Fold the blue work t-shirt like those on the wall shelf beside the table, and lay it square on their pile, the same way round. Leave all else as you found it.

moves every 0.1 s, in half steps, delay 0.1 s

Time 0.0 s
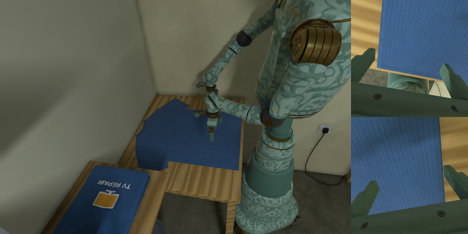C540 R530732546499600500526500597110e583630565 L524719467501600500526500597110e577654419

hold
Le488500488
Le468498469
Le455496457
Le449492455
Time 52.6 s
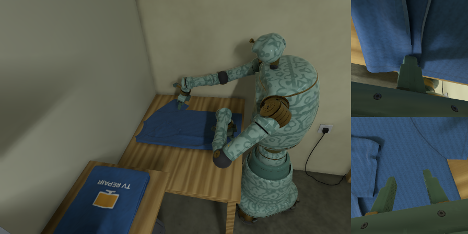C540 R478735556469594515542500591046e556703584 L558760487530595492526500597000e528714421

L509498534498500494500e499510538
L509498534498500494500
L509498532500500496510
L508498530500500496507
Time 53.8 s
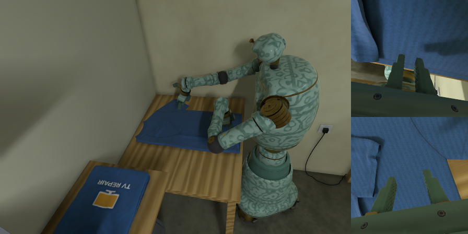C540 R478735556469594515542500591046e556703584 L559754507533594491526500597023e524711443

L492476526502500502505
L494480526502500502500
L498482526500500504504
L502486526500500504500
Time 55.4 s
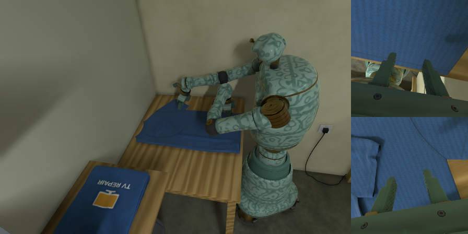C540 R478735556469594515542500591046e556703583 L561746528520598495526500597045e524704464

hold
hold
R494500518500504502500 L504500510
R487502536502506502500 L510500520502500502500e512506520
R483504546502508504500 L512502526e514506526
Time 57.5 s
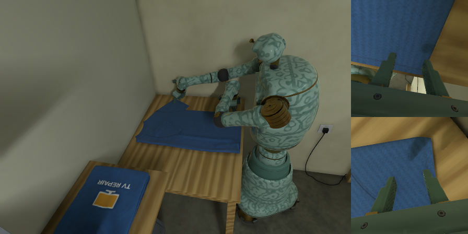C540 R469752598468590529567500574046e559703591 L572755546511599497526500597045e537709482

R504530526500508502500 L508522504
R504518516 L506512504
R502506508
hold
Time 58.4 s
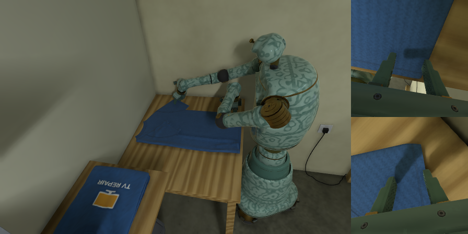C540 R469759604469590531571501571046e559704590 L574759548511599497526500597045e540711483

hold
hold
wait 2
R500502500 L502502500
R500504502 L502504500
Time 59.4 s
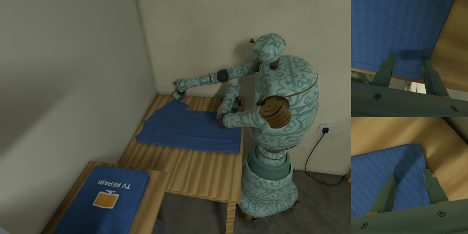C540 R469760604469590531571501571046e558703589 L574760548510599497526500597045e541712483

R500506502 L502506500
L502506500
L500506500
L500504500
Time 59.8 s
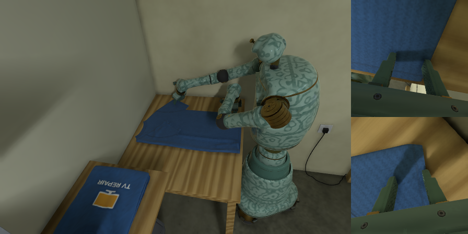C540 R468760604469590531571501571043e558703588 L574761547510599497526500597045e541712482

L500504500
R500506502500500500503 L500504500
L500506500
R502506500500500500497
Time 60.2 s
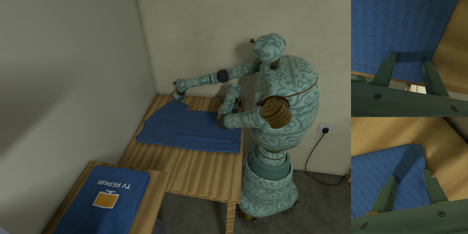C540 R468760604469590531571500571046e558703588 L574762547510599497526500597045e541713482

hold
hold
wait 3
R500506502500500498497 L500506500500500500495
R500506500 L500504498
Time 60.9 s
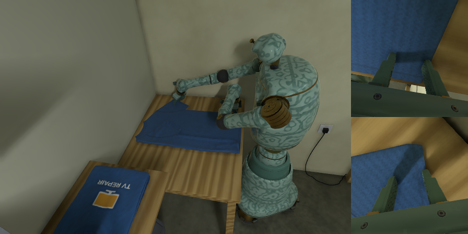C540 R468760604468590531571500571043e558703588 L574762547510599497526500597045e541713482

R498506498500502500491 L500504496500500500496
R498506496 L498504494
R498506496498500500497 L498504494500500500495
R496506496 L498504492
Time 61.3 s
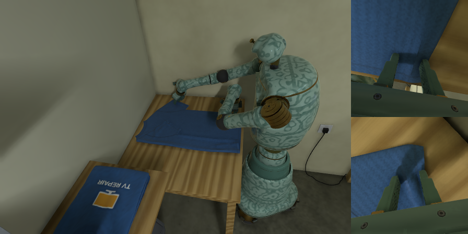C540 R468760604469590532571500570034e557703587 L574762547510599498526500597036e541713482

R496506496498500500495 L498504492500500500496
R496506494500500500500 L498504492
R496506494500500500496 L498504494498500500495
R494506494 L498506494
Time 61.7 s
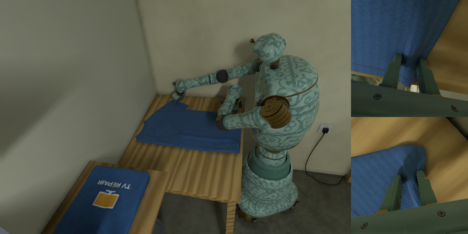C540 R467760603469590531571500571026e556702586 L574762546510600498526499597027e540713480

R496506496498500500496 L498506494500500500496
R496506496 L496504492
R496506496500500500495 L496504492500500498495
R496506494 L498506492
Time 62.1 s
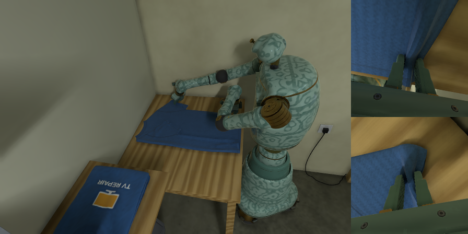C540 R466760602469590531571500571019e555701585 L573762545509600498526499597018e539713480

R496506494500500500493 L498506492498500500493
R496506494498500500493 L498504492498500500493
R496508496 L498504492
R496506496
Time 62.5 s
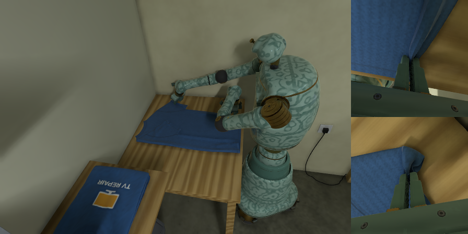C540 R465760601469590531571500571005e554701583 L573762543510599498526500597004e538713479

L498506496
hold
hold
hold
R500492496502496500500 L498500496500500496500
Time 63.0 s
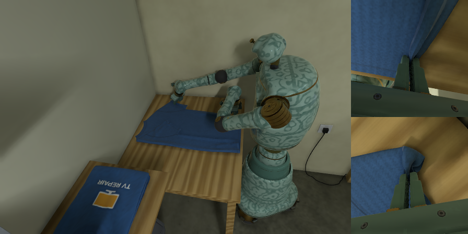C540 R465760601468590531571500571005e554700583 L573762543510599498526499597004e538713478

R498480492504494502500 L496494494500500492500
R496468490504492502500 L496488492500500490500
R496462488506492502500 L500484492500500490500
R496462488506490504500 L500484492500498490500
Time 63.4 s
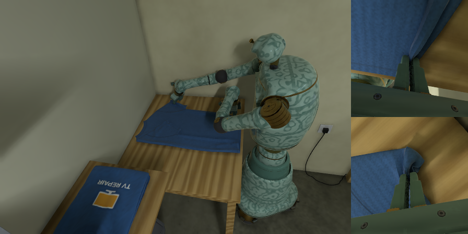C540 R464757600467589532568499573005e555701585 L572761542515599498526498597004e537713476

R496464488506490504500 L498484492500498490500
R496464484506490504500 L498486492502500490500
R494464480506490504500 L498486492502500488500
R494466480506490502500 L498488490500500488500
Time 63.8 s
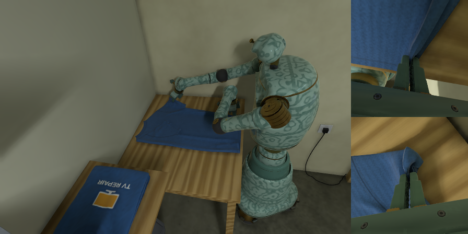C540 R463749597462586533563498578005e557701588 L572758540522598499525496597004e535713474

R494468480506490502500 L498490490500498488500
R494470478506488502500 L496490490502498488500
R494472476506486504500 L496490488504498488500
R492470474504486502500 L498490488506496490500
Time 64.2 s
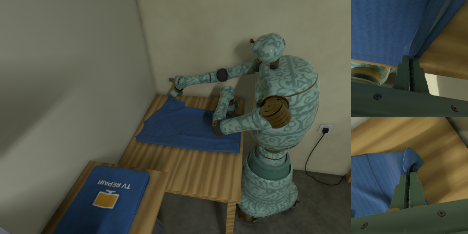C540 R462742592458584534556495582005e557701588 L571755538530595500523492597004e533714470

R492472472504488502500 L498492488506496490500
R492472470502488502500 L498492488506496490500
R493474468504486502500 L498492488506496488500
R491474466504486502500e494488498 L498492486504498488500e502514472
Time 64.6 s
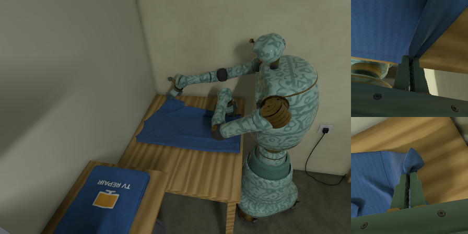C540 R460736586452582531547494588005e556700588 L570753536538592506519486597004e532716463

R491476464504488502500 L496492486504498490500
R491478464502488502500 L496494486504496490500
R491480464502488502500 L498494486506496490500
R491482462502488502500 L498496486506498490500
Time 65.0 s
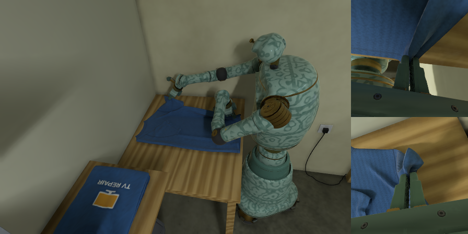C540 R458731579449581529540492591005e555698587 L569752533544589510516481597004e532718458

R491484462504488502500 L498496488504498490500
R491486464504488502500 L498496488504498490500
R491486464502488502500 L496496486504496492500
R493488464502490502500 L496498488504496492500
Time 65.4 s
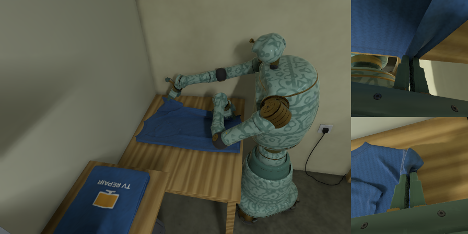C540 R456728571445579526531490595005e552697583 L568751530551585514513476596004e532721452

R493490468502492502500 L498498490504498492500
R496494480502494502500 L500500492
hold
hold
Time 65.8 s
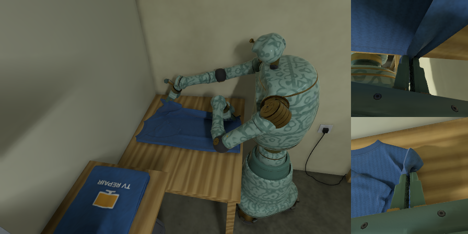C540 R455726565443578524526489596005e552696581 L568751528554582517510473596004e533722449

hold
hold
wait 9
L502498502
R502498504 L502498504 B500502500
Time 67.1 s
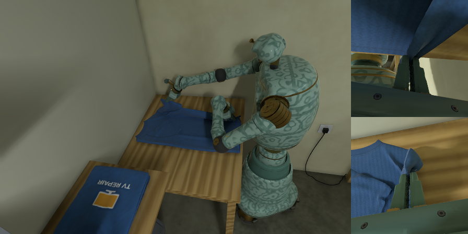C540 R455726565443578524526489596005e552696581 L568751528554582517510474596004e533722449

R502498508 L504500508 B500504500
R504500512 L504500512 B500507500
R506500514 L506500516 B500509500
R506498518 L508498520 B500510500
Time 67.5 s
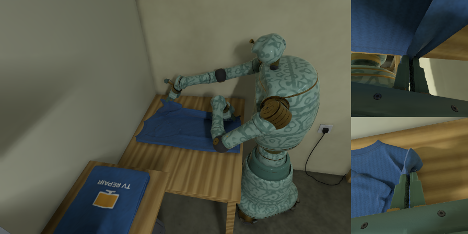C540 R455726565443578524526489596005e552697581 L568751528554583517510474596004e532722449

R508498522 L508498522e510504522 B500511500
R508500528 L508500524 B500513500
R510500528 L508500528 B500515500
R508498528 L508498528 B500516500
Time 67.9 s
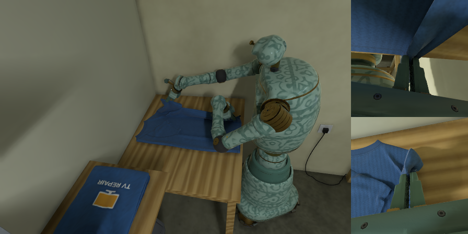C540 R455726566443578524526489596005e552697580 L568751528554582517510474596004e533722449

R510498530 L510498530 B500516500
R509498532 L511500532 B500516500
R509498532 L509500532 B500516500
R510498530e510494522 L508500530 B500516500
